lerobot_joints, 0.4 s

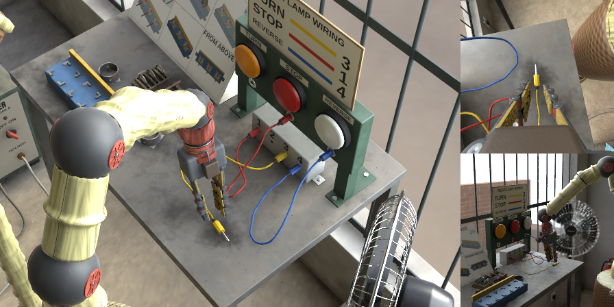R joints -34 2 21 112 -15 55 134, 407 185 904, 0 -26 -96, -100 0 0, 29. Torso joints 90. Camera -30 -650 2345, 30 52 -80, 86 -51 0
{"j1.pos": -34.2, "j2.pos": 1.5, "j3.pos": 21.0, "j4.pos": 112.1, "j5.pos": -15.2, "j6.pos": 55.0, "j7.pos": 133.9, "grip.pos": 22, "t1.pos": 89.7}

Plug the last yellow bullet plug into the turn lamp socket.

{"j1.pos": -33.3, "j2.pos": 2.4, "j3.pos": 22.8, "j4.pos": 112.9, "j5.pos": -16.1, "j6.pos": 51.6, "j7.pos": 134.3, "grip.pos": 22, "t1.pos": 86.5}
